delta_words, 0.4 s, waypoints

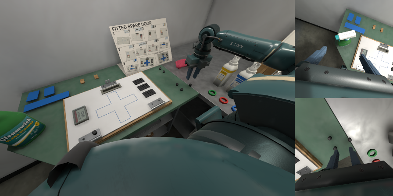R 249 342 453, 0 100 -1, 97 0 23, 32. L -448 108 81, -30 88 36, 78 1 63, 105. Base. Head -31 49. Camera 417, 0 76 65, 100 0 0

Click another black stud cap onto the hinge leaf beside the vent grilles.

R right 23 down 26 away 15 cw 1 B500500500
